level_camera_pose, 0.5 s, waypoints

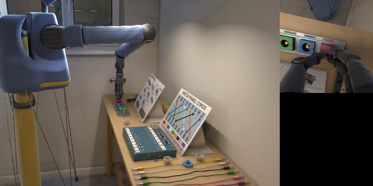R -154 625 2084, -1 100 1, -36 -1 93, 7, tips 0 -15 176, 15 15 178, -15 14 178. Base. Camera 1566, 1 27 96, 100 -2 0
R461656771499600501464499593007t500500500i500500500m500500500 B500500500

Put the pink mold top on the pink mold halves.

R462657771500600501464499593000t500509496i500492497m500493497
